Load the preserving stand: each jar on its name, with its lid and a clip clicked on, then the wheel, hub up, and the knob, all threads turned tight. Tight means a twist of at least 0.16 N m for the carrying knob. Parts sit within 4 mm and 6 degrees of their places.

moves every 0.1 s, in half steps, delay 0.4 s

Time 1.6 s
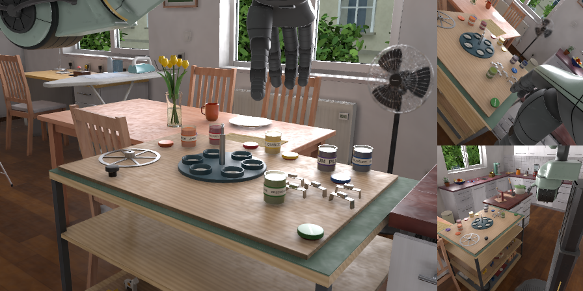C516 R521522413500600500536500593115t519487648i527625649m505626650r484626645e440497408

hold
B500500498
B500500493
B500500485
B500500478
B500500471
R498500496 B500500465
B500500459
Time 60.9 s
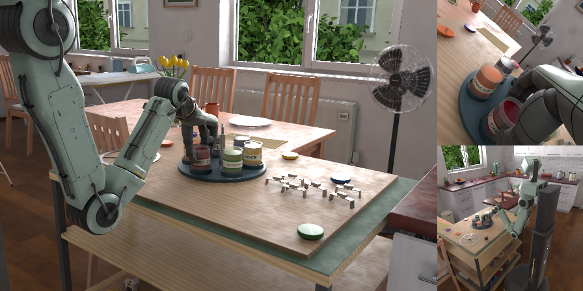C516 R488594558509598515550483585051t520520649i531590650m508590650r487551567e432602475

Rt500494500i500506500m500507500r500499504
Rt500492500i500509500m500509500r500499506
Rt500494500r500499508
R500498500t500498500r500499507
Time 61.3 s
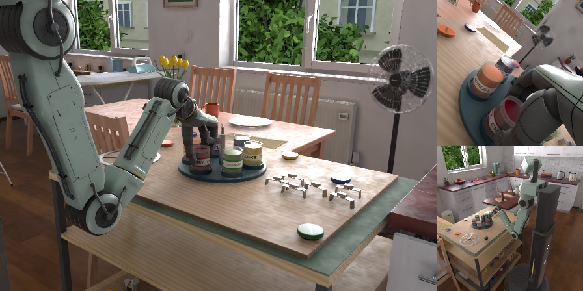C516 R488595558509599515550483585055t520518649i531592650m508592650r487551567e431603475

R500482500r500499506
R500462500r500499504
R500440500
R500424500r500499501
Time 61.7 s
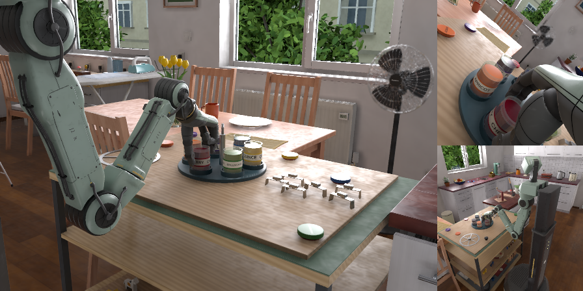C516 R488595558509599515550483585071t520511649i531600650m508601650r487550574e431603474

R500418500
R500422500
R500436500
R500452500
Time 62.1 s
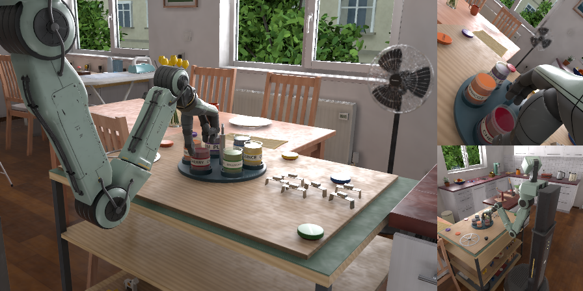C516 R488585558509598515550482585071t520511649i531601650m508601650r487549579e435601479

R500474500
R500492500
hold
R500500500
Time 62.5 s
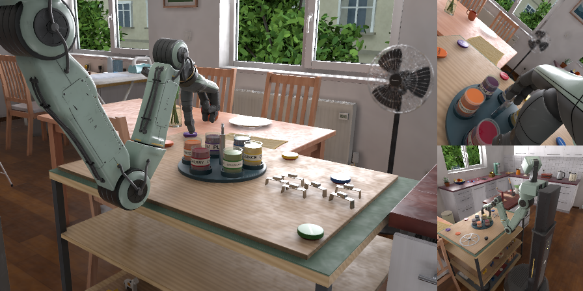C516 R488569558509598515550482585071t520511649i531601650m508601650r487548579e446595491

hold
Rt500497500i498504500m499494498
Rt500490501i495512501m498475487
Rt500482500i493519500m499459467
Rt500480499i492518499m500460449
Rt500485498i493512498m503476459
Rm502493474
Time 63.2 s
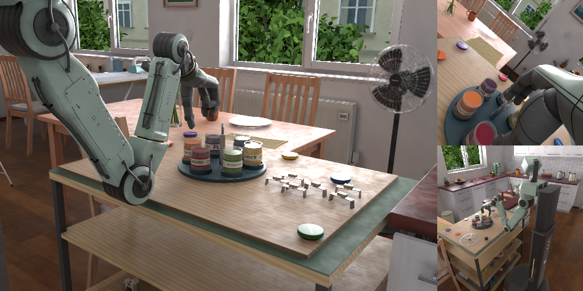C516 R488567558509599515550483585071t520511649i531602650m508600650r487548579e448593494

Rm500498490
Rm500500494
hold
hold
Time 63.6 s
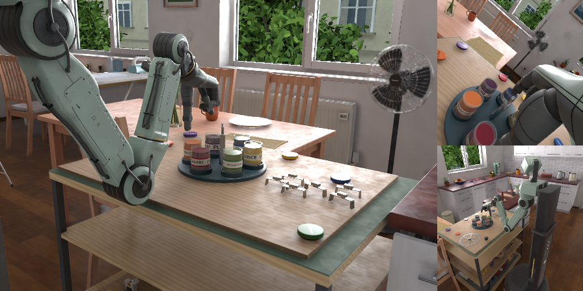C516 R488567558509599515550483585080t520489648i522623649m508554601r487548579e448593494

R499504520502502504500t500506501i499494501
R497510542502504506500t500509502i499489502
R493518566503508510500t500512501i500487501
R490522585505510512500t500511500i500488500
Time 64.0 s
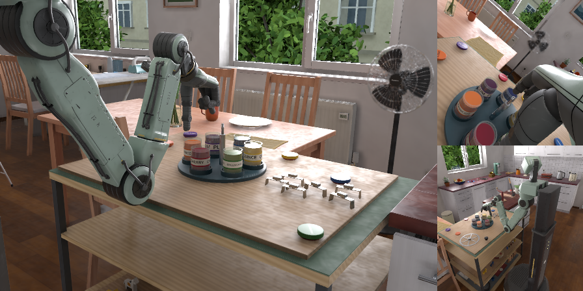C516 R488567558509599515550483585083t519487647i520625648m508553590r487548579e448593494

R489524595505510514500t500511500i500489500
R491524598507510515500t500510500i500495500
R491524598509512513500t500505500i500494500
R489524599509512513500t500504500
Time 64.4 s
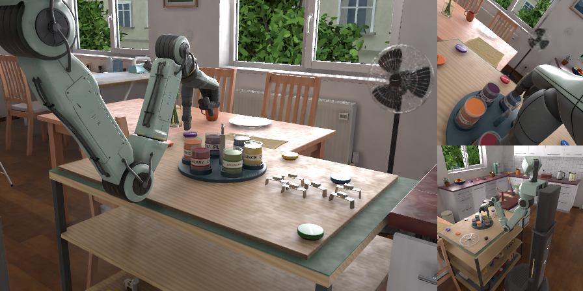C516 R487569567504599516554485583069t520495649i519614650m508553589r487548579e447592497

R489526599509512515500t500499500i500498500
R489526599509512515500t500506500i501493500m500500499r500500499
R489526597509512513500t499500500i500500501m500499500r500500501
R491524598511514513500t500501500i500498500
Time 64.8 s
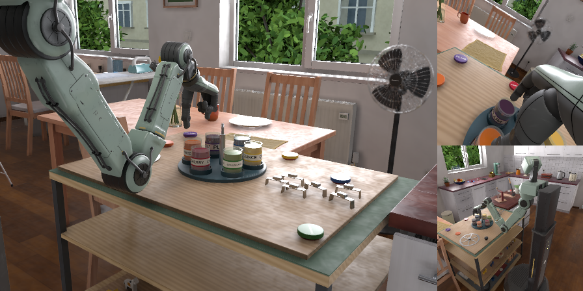C516 R484574589495598519562488578052t520507649i519604650m508553589r487548579e444589504

R489524597511514513500t500500499i500503500m500500501r500500501
R489526597511512513500t500501500
R489526597511512513500i500502500
R491524598513514513500
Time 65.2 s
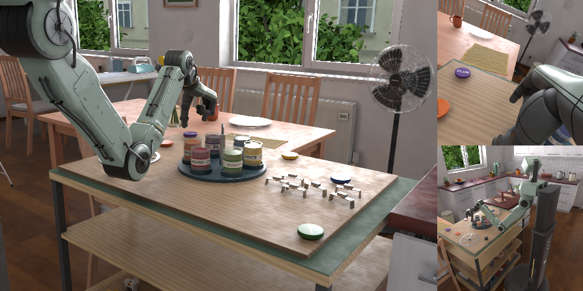C516 R481581611486596525570492571046t520511649i520598650m508553589r487548579e443584513

R489524597513514511500
R489526595513514511500
R490526589513514511500
R492526582511512509500
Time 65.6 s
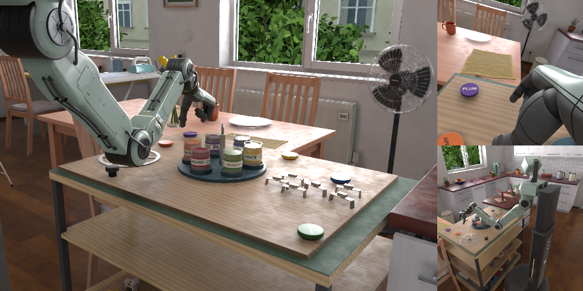C516 R478586633478592532577496564047t520510649i520601650m508553590r487548580e442578522

R493524572510512507500
R494522562510510507500
R495520546508508505500
R498516528506506502500
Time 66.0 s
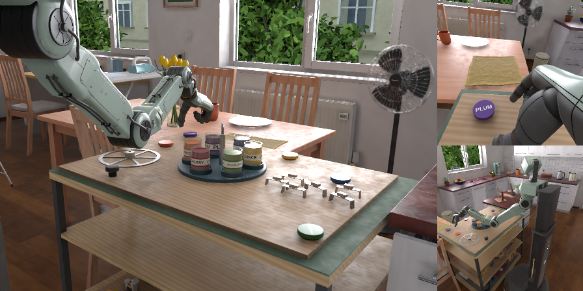C516 R475592654473587542583499556047t519511649i520602650m508553590r487548580e441568532

R499510512
hold
hold
R498508504
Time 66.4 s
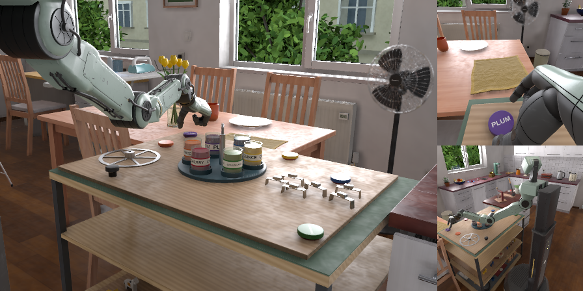C516 R473597669472583548586500550047t519511649i520602650m508553590r487548580e441557540

R495520508
R496526506
R498528504t500501500i500498500
R500524502t500505500i500495500
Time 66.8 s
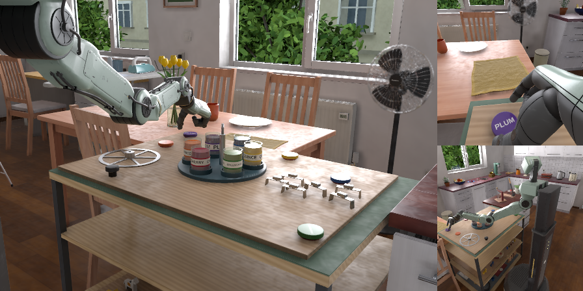C516 R473599670472582550587500549047t519511649i520602650m508553590r487548580e441556541

R500518500
R500512500i500495500
R500508500t500504500i500495500
Rt500504500i500495500
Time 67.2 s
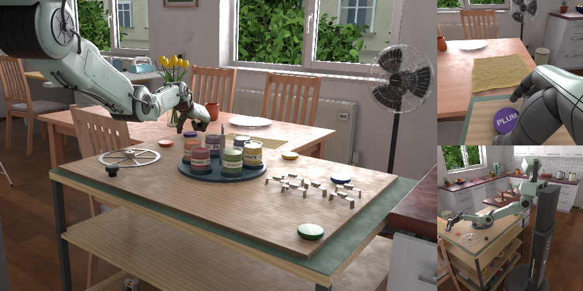C516 R472604671472582550587500549047t519511649i520601650m508553590r487548580e440554542

Ri500495500
Rt500504500i500495500
Rt500504500i500495500
Ri499500500
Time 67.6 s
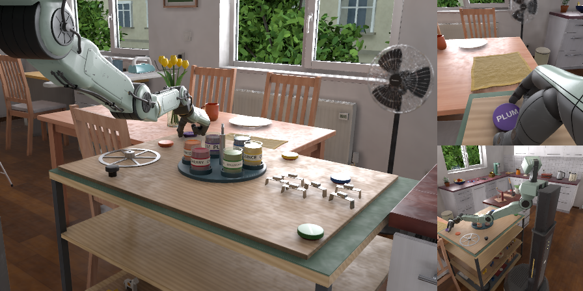C516 R472607672472582550587500549039t520515649i520595650m508553590r487548580e441553543

Rt500506499i500494499m500500499r500500499
Rt500513498i501487498m500499496r500500496
Rt501519496i503480496
R502500496t501519497m500500496r500500496
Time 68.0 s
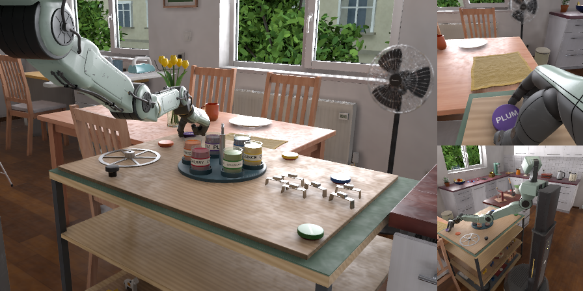C516 R472607672472582550587500549034t520518649i519591650m508553590r487548580e441553543

R507494482500494500500t501520497i503480496m500500496r500500497
R514484467500488500500m500500496r500500497
R520476451500482502500m500500496r500500497
R522472441500478502500m500500496r500501497
R525468434500476500500
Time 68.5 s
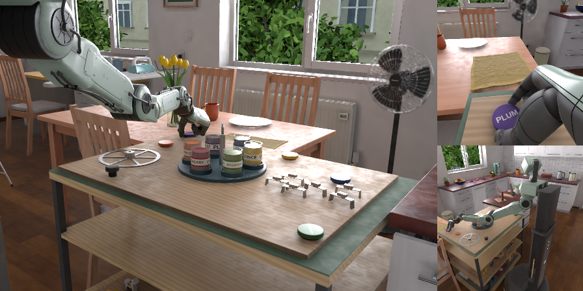C516 R473607671472582550587500550031t520520648i520589650m508552585r487548576e441553542

R528464424500472500500m500500496r500501497
R532460416500468502500
R534458414500466502500m500501497r500501497
R534458412500466502500
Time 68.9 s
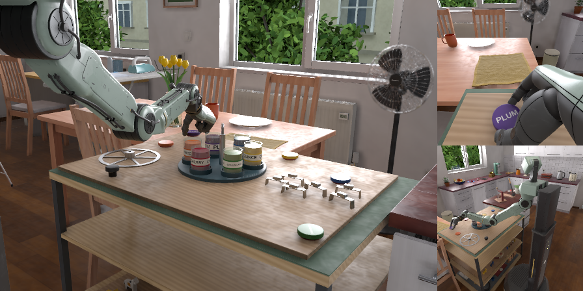C516 R477602659465582545579500561031t520520649i520589650m508552580r487549572e444565533

R532458412500468502500
R532460412500468502500m500501499r500502499
R534460412498466500500
R534462412498466500500
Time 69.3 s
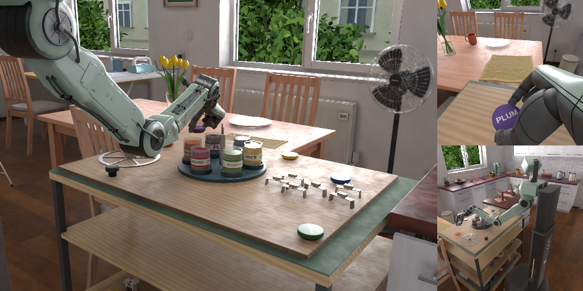C516 R483593640456582536563500578031t520520649i520589650m508553577r487550569e451573523

R534464414500466502500
R532472420500468502500
R527484432498474502500
R520496447498480502500
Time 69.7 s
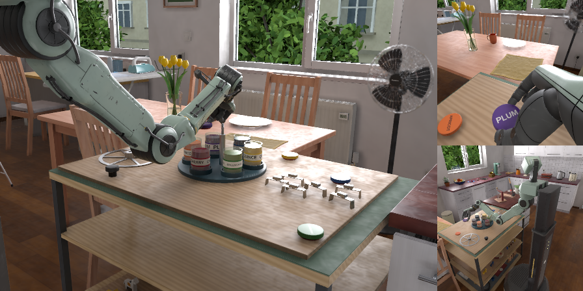C516 R490585620449582525543499590032t520520649i520589650m508554575r487552567e460574515

R512506469498486502500
R507512484
R502508494500498500500
R500502498500498500500
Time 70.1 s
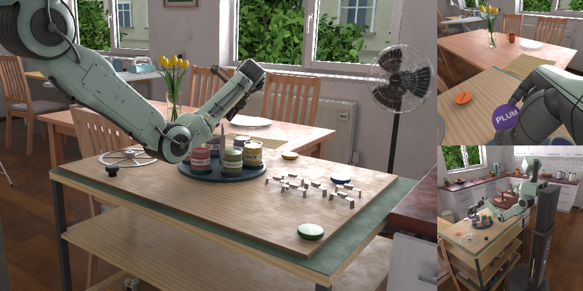C516 R496580603444582514523499597032t520520649i520589650m508554575r487552567e469572510

hold
hold
R500508500
R502516500
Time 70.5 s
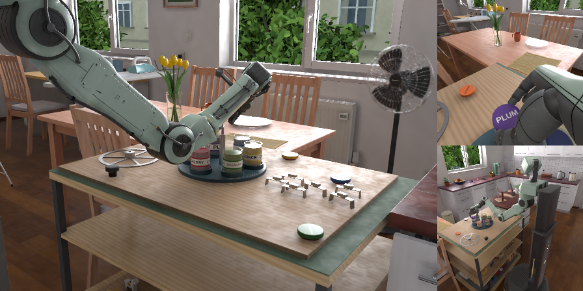C516 R497582600444582511518500598032t520520649i520589650m508554575r487552567e471572509

R502518498
R500518498t501515498i501485498
R500514500t500505499i500495499
R500508500t500499500i500501500
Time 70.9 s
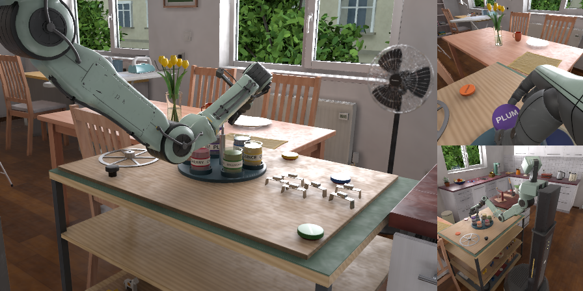C516 R498583600443582510518500598032t520520649i520589650m508554575r487552567e471572509

R500506500
R500506500t500499500
Ri500501500
Rt500497500i500503500
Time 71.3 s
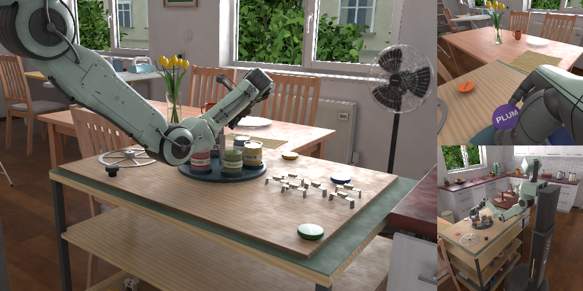C516 R498586600443582510518500598033t520520649i519590650m508554575r487552567e471573508

Rt500494500i500508500m500499504r500498503
Rt500491500i500511500m500499507r500497507
Rt500494500i500508500m500500507r500497508
R498496500m500500507r500498508
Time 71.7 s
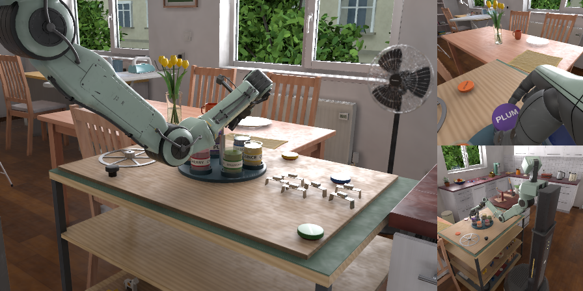C516 R498587600443582510518500598036t520518649i520591650m508554575r487552567e470573508

R490484503500502498500m500500507r500499506
R477474506498502496500t500501500m500499506
R451480519497504490500
R426492531497506486500
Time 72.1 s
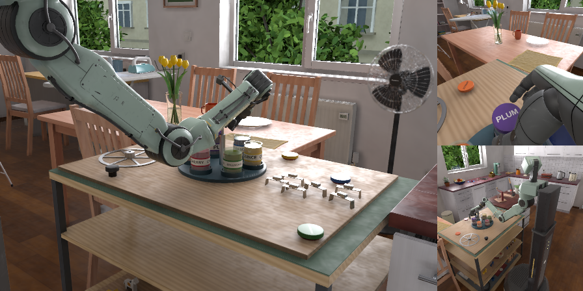C516 R498587600443582510518500598048t520510649i520602650m508553582r487549575e470573508

R415508540497506484500m500500501
R414518546495506484500
R418522552495508484500
R424522559495508482500
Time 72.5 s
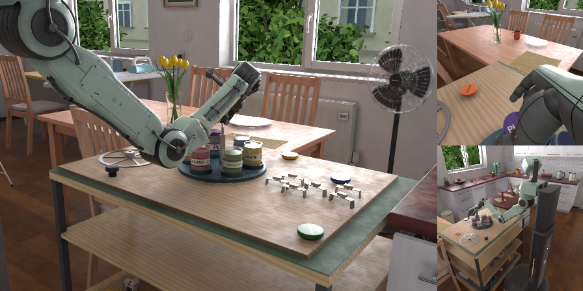C516 R490583603448585511521500598047t520510649i520602650m508552589r487548579e467575509

R427522565495508482500
R431524567495508482500
R439524570495508484500
R447522568497506484500
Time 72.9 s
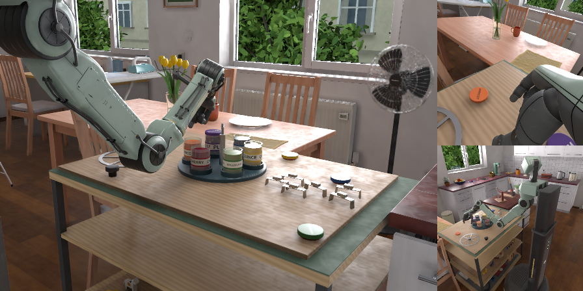C516 R472588613460591510527501596047t520511649i520602650m508552590r487548579e453580513

R460520559497506486500
R470522548497506490500
R482520531
R491516515500502496500
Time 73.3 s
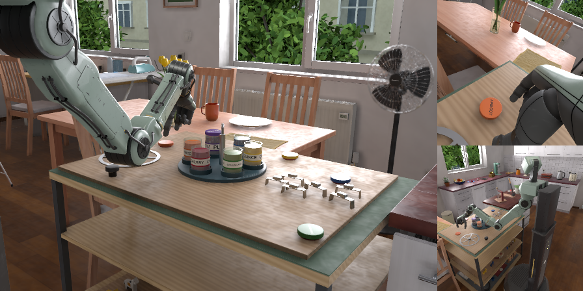C516 R458593629473596508532501595047t520511649i520602650m508552590r487548579e442578521

R500508506
R502502502502500500500
hold
hold
